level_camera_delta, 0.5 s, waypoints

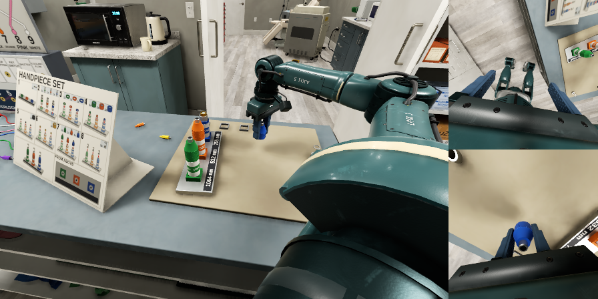R 121 381 578, 0 100 0, -73 0 -68, 35. L -241 53 129, 0 100 0, 68 0 73, 110. Base. Head -47 38. Camera 454, 0 62 79, 100 0 0

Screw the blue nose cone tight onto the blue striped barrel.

R438464509500396500490 L500500500 B500500500 E501499
